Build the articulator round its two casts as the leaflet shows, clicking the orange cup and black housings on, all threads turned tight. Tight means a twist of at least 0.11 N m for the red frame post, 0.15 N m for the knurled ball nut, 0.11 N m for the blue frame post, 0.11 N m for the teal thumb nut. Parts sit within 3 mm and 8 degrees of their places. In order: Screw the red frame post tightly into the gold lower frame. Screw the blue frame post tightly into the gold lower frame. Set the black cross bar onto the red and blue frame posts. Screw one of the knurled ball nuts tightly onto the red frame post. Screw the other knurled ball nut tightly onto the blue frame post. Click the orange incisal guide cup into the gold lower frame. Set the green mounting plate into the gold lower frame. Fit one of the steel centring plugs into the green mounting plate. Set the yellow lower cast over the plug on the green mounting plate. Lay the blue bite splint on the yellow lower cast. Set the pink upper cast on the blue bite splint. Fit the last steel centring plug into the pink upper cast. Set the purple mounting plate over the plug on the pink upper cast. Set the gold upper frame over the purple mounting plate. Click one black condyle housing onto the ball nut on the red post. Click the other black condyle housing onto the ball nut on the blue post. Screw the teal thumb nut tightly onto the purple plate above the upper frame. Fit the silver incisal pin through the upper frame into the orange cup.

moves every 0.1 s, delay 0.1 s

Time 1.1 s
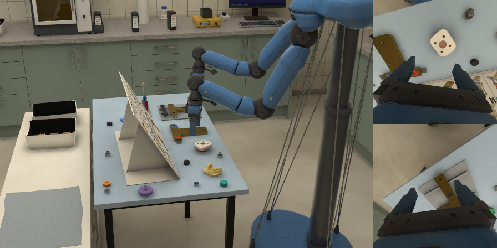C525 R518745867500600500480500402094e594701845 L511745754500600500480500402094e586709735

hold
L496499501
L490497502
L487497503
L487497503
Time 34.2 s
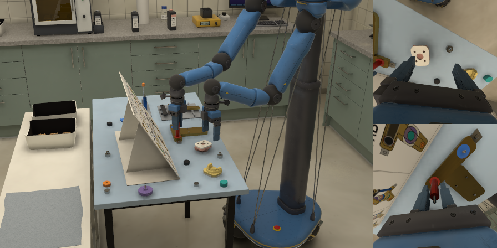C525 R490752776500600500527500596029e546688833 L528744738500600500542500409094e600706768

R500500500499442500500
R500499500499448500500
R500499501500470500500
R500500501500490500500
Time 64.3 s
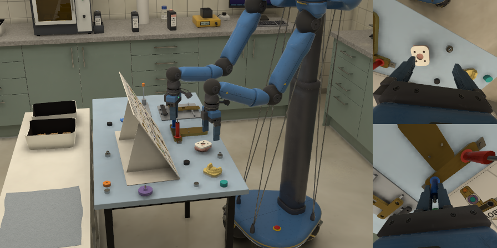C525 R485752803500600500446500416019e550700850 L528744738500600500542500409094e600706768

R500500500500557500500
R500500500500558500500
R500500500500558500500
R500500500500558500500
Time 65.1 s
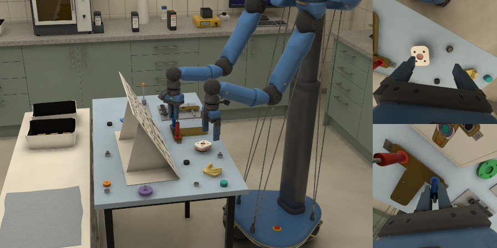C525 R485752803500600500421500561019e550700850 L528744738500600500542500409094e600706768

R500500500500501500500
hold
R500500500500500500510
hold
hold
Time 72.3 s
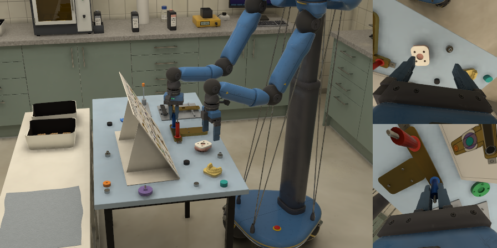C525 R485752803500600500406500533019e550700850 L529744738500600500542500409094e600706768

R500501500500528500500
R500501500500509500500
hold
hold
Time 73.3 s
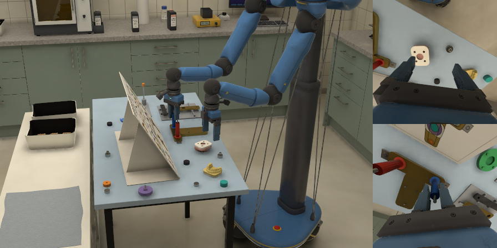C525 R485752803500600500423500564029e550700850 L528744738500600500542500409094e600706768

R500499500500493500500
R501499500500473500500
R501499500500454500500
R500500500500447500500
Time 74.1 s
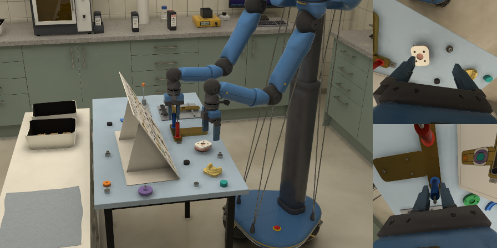C525 R485752803500600500408500460029e550699850 L528744738500600500542500409094e600706768

R501499500500446500500
R500500500500446500500
R500500500500446500500
R500500500500447500500
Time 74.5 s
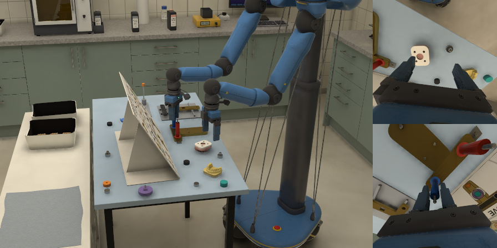C525 R485752803500600500469500405029e550700850 L528744738500600500542500409094e600706768

R500499500500447500500
R500499500500446500500
R500500500500446499500
R501500500500447499500
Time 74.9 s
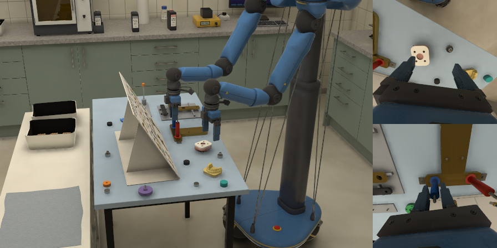C525 R485752803500600500549500413029e550700850 L528744738500600500542500409094e600706768

R500499500500446500500
R500500500500446500500
R500500500500447500500
R500500500500447500500
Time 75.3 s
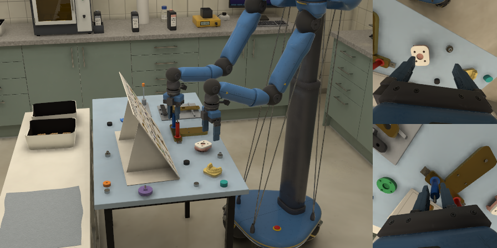C525 R485752803500600500597500477029e550699850 L528744738500600500542500409094e600706768

R501500500500446500500
R501499500500446500500
R500499501500446500500
R500500501499446500500
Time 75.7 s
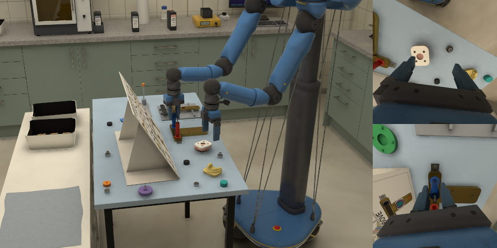C525 R486752803500600500583500556029e550700850 L528744738500600500542500409094e600706768

R500500500499447500500
R500500500500447500500
R500499500500446500500
R500499500500446500500
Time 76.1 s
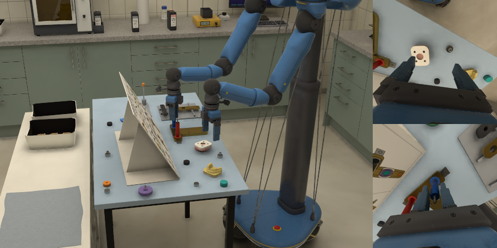C525 R485752803500600500515500599029e550700850 L528744738500600500542500409094e600706768

R500500500500453500500
R501500500500474500500
hold
R500500500500499500500
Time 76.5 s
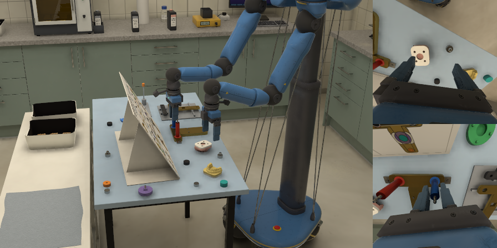C525 R485752803500600500462500593029e550699850 L528744738500600500542500409094e600706768

hold
hold
R500499500500500500471
hold
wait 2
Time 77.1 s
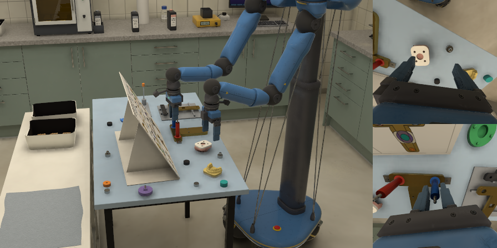C525 R485752803500600500461500592025e549699850 L528744738500600500542500409094e600706768

R501500500
hold
R501500500500508500500
R501500500500530500500
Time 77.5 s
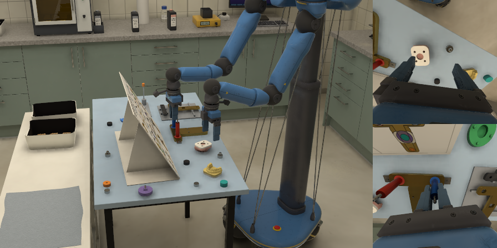C525 R485752803500600500463500593019e550699850 L528744738500600500542500409094e600706768

R501500500500549500500
R500500500500556500500
R500500500500558500500
R500500500500558501500
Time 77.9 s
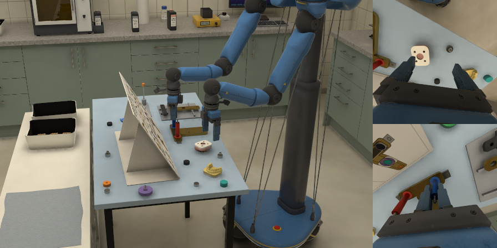C525 R485752803500600500535500594019e549699850 L528744738500600500542500409094e600706768

R500500500500558501500
R500500500500558500500
R500500500500558500500
R500500500501558500500
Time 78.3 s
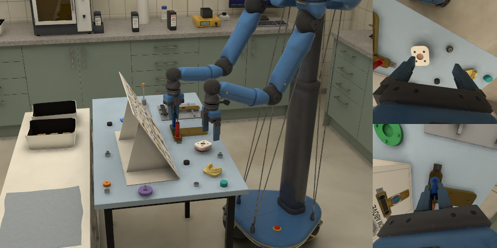C525 R485752803500600500595500532019e550700850 L528744738500600500542500409094e600706768

R500500500501558500500
R500500500500558500500
R500500500500558500500
R500500500501557500500
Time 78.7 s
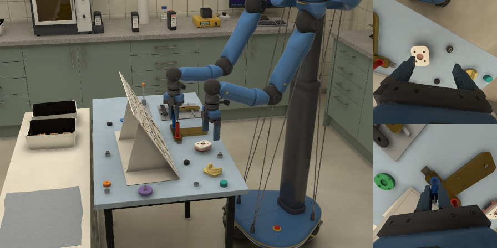C525 R486752803500600500584500446019e550700850 L529744738500600500542500409094e600706768

R500500500500557500500
R500500500500558500500
R499499500500558500500
R499499500500558500500
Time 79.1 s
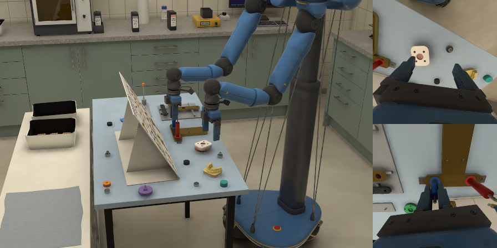C525 R486752803500600500511500401019e550700850 L529744738500600500542500409094e600706768

R499499500500558500500
R499499500500558500500
R499499501500558500500
R500499501500558500500
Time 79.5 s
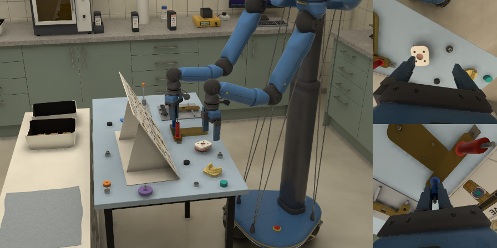C525 R486752803500600500430500429019e550700850 L529744738500600500542500409094e600706768

R500499501500558500500
R500499501500558500500
R500499501500558500500
R500499501500558500500
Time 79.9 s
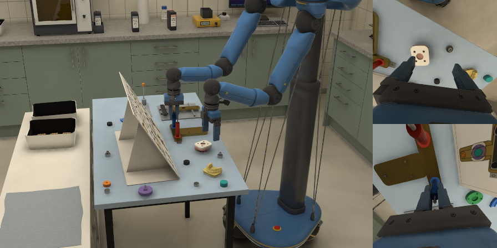C525 R485753803500600500401500510019e550700850 L528744738500600500542500409094e600706768

R500499501500551500500
R500499501500529500500
hold
hold
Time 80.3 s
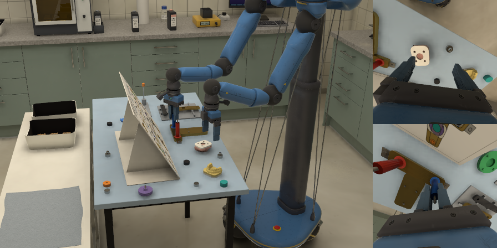C525 R485753803500600500423500564019e550700850 L528744738500600500542500409094e600706768

R500499501500500500510
hold
hold
hold
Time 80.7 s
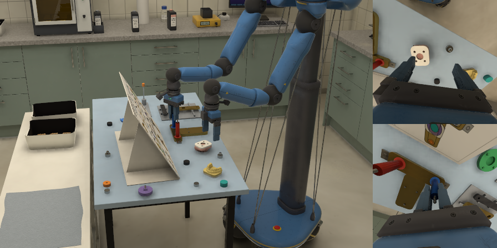C525 R485752803500600500423500564029e550700850 L528744738500600500542500409094e600706768

R501500500500499500500
R501500499500482500500
R501500499500458500500
R500500500500446500500
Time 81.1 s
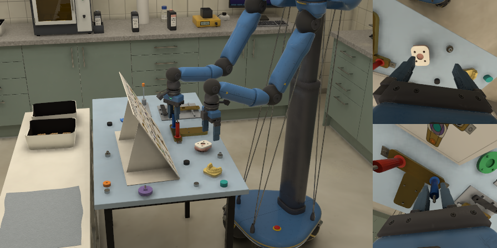C525 R485752803500600500412500547029e550700850 L528744738500600500542500409094e600706768

R500500501500443500500
R500499501500443500500
R500499500500442500500
R500500500500442500500
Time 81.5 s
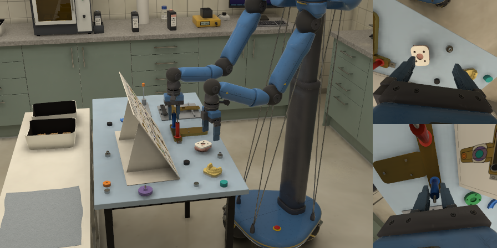C525 R485752803500600500404500473029e550700850 L528744738500600500542500409094e600706768

R500500500500443499500
R501500500500443499500
R500499500500443500500
R500499500500442500500
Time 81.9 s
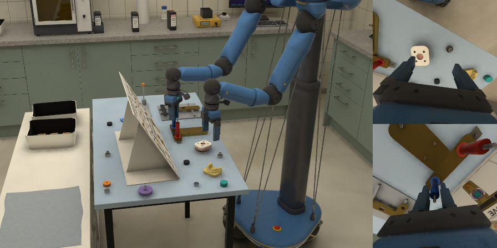C525 R485752803500600500471500404029e550700850 L528744738500600500542500409094e600706768

R500500500500442500500
R501500500500443500500
R501500500500443500500
R500499500500443500500
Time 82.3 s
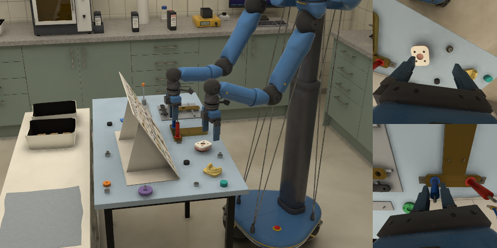C525 R485752803500600500546500411029e550700850 L528744738500600500542500409094e600706768

R500499500500443500500
R500500500500442500500
R500500501500442500500
R500500501500443500500
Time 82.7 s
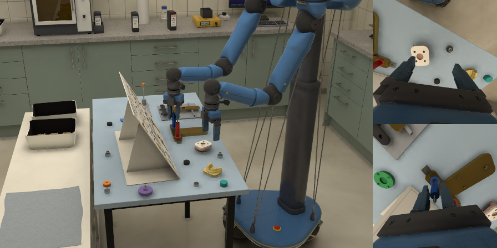C525 R485752803500600500600500491029e550700850 L528744738500600500542500409094e600706768

R500500500500443500500
R500500500500443500500
R500499500500442500500
R501499500500442500500
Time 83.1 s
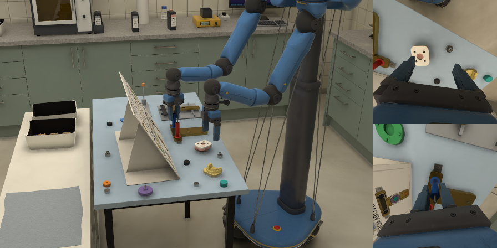C525 R485753803500600500570500571029e550700850 L528744738500600500542500409094e600706768

R501499500500443500500
R500500500500460500500
R500500500500484500500
hold
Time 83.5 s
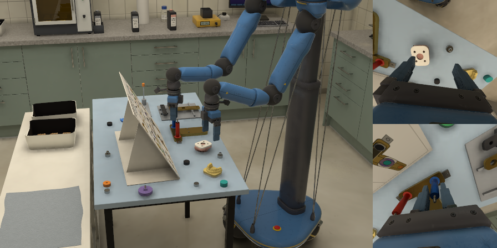C525 R485752803500600500509500600029e550700850 L528744738500600500542500409094e600706768

hold
R500500500500500500471
hold
R500499500
hold
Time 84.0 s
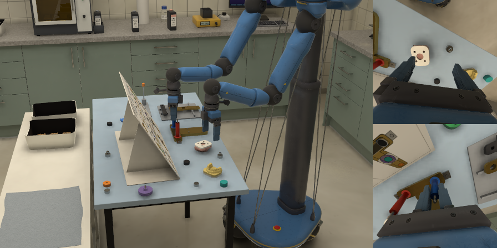C525 R485753803500600500508500600019e550700850 L528744738500600500542500409094e600706768

hold
hold
R500499500500508500500
R500499500500529500500
R500499500500548501500
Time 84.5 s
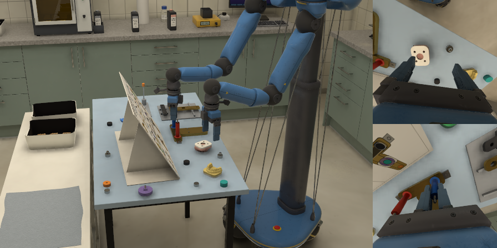C525 R485753803500600500519500598019e550700850 L528744738500600500542500409094e600706768

R500499500500555501500
R500499500500556500500
R500499500500556500500
R500499500500556500500
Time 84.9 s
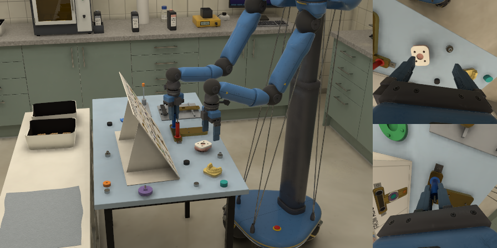C525 R485753803500600500591500542019e550700850 L528744738500600500542500409094e600706768

R500499500500556500500
R500499500500556500500
R500499500500556500500
R500499500500556500500
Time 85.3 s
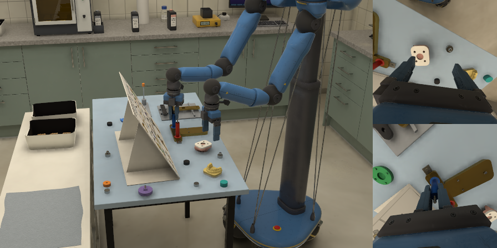C525 R486753803500600500591500458019e550700850 L528744738500600500542500409094e600706768

R500499500501556500500
R500499500501556500500
R500499500500556500500
R500499500500556500500
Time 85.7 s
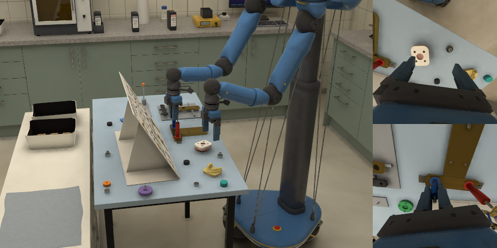C525 R486753803500600500527500404019e550700850 L528744738500600500542500409094e600706768

R500499500500556500500
R500499500500556500500
R500499500500557500500
R500500500500556500500
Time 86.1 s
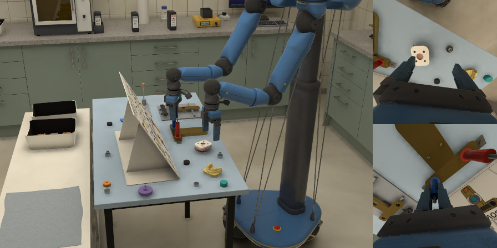C525 R486753803500600500453500412019e550700850 L528744738500600500542500409094e600706768

R500500501500556500500
R500500501500556500500
R500500501500557500500
R500500500500557500500
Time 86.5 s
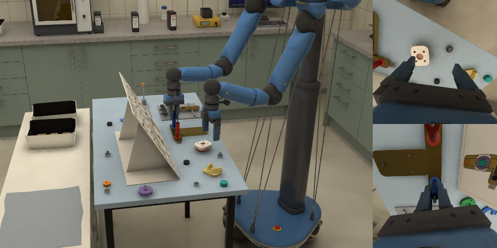C525 R485753803500600500401500488020e550700850 L528744738500600500542500409094e600706768

R500500500500557499500
R500500500500552500500
R500500501500535500500
R500500501500519500500
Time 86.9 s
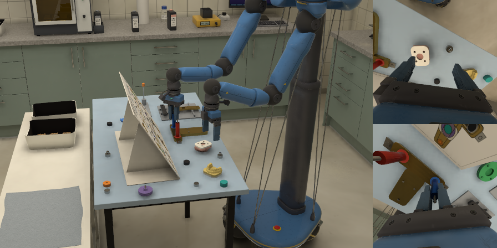C525 R485753803500600499417500556019e550700850 L528744738500600500542500409094e600706768

R500500500500509500500
hold
hold
R500500500500501500510
hold
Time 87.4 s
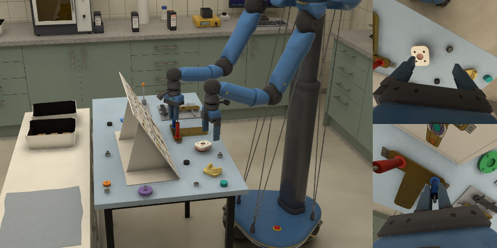C525 R486753803500600500421500562019e550700850 L528744738500600500542500409094e600706768

hold
hold
hold
hold
R500490500
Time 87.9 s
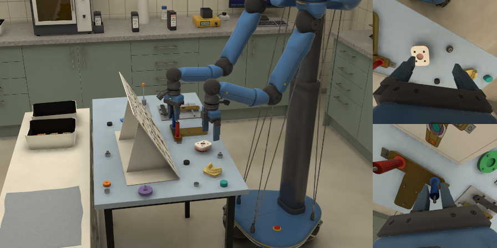C525 R485753803500600500422500562029e550700850 L528744738500600500542500409094e600706768

R500481500
R500473501
R500470503500499499500
R498475508500496499500
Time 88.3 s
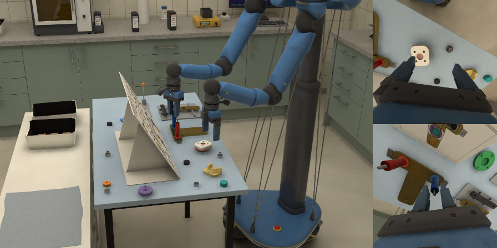C525 R485744803500600499422500562029e549699850 L528744738500600500542500409094e600706768

R496483514501493500500
R493493523501489500500
R491502532500485500500
R489511540500482500500
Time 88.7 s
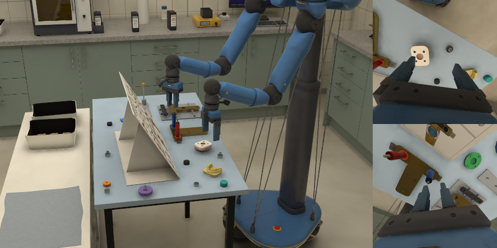C525 R483738811500600500414500551029e548700854 L528744738500600500542500409094e600706768

R487515545500479500500
R486517547500478500500
R485517547500477500500
R487517546500478500500
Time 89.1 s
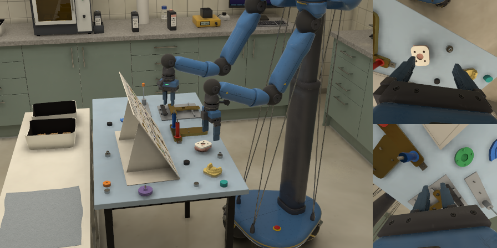C525 R477745831500600499402500521029e549703864 L528744738500600500542500409094e600706768

R488516543501480500500
R489513537501483500500
R491510530500486500500
R494508522500489501500
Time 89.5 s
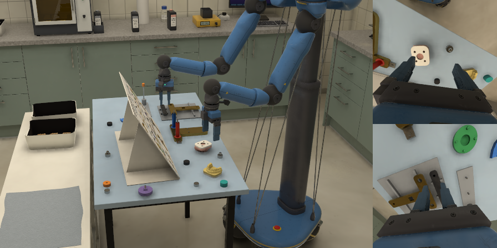C525 R472751849501600500400501492029e548704870 L528744738500600500542500409094e600706768

R496506515500492501500
R498503508
R499500502501499500500
R500499500
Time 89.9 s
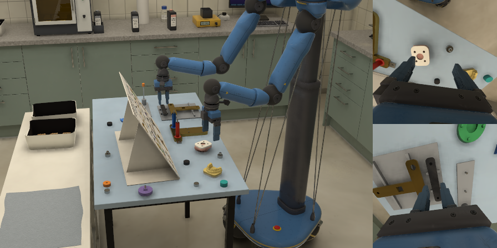C525 R470754855500600499402500483029e548704872 L528744738500600500542500409094e600706768

R501499500500500500500
R501500500
R500500500
hold
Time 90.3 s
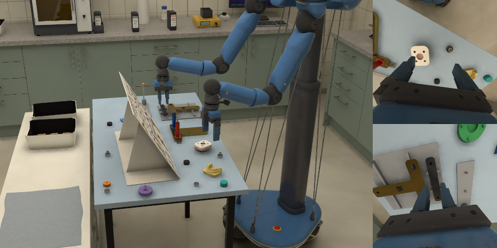C525 R470753855500600500402500482029e548704872 L528744738500600500542500409094e600706768

hold
hold
R501506499500500500504
R501514499
R500517500
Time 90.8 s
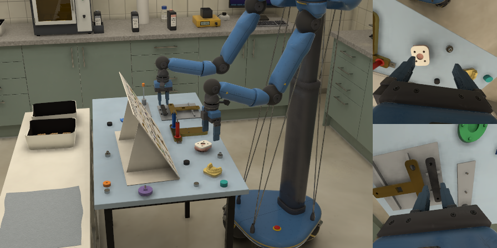C525 R470756855500600500402500482033e548704872 L528744738500600500542500409094e600706768

R500517500
R500514500
R500511500
hold
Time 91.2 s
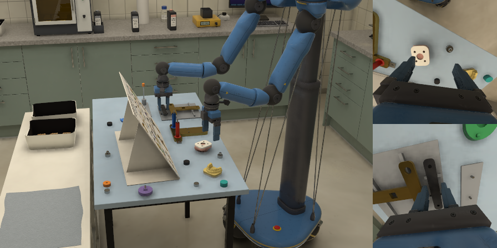C525 R470763855500600500402500482033e548704872 L528744738500600500542500409094e600706768

hold
hold
R501500500
R501500500500500500467
R500500500
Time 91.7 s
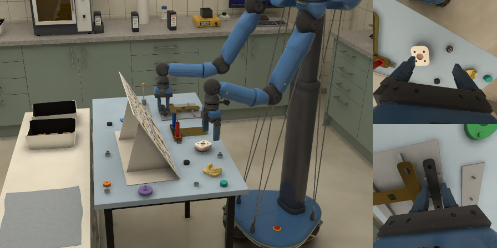C525 R470763855500600500402500482033e549704872 L528744738500600500542500409094e600706768

hold
hold
hold
hold
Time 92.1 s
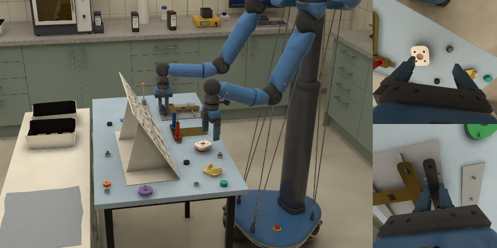C525 R470763855500600500402500482023e548704872 L528744738500600500542500409094e600706768

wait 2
R501491499
R501483497
R503479488
R506478478
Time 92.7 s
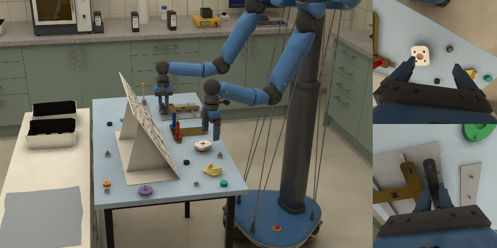C525 R471759853500600500402500482023e549704871 L528744738500600500542500409094e600706768

R509475468
R511473461
R512472457
R513472455
